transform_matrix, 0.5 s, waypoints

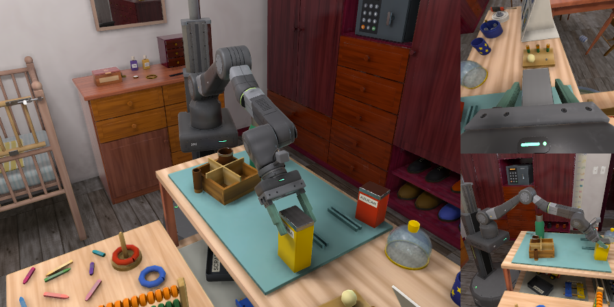R 958 137 912, 73 25 -64, 32 -95 0, 74. Camera 1601 -97 1468, -87 11 -47, 15 99 -4
matrix: 0.605 0.320 0.729 0.958 0.206 -0.947 0.245 0.137 0.769 0.002 -0.639 0.912; gripper: 0.074

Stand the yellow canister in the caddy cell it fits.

matrix: 0.609 0.328 0.722 0.958 0.212 -0.945 0.251 0.137 0.764 0.000 -0.645 0.912; gripper: 0.043
